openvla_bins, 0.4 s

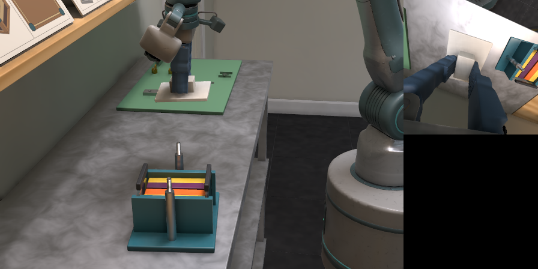R -44 -100 1156, -3 86 51, -11 51 -86, 29. Base. Camera 574, -2 -91 -41

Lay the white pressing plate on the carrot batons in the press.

124 162 47 130 127 124 0 128 128 128
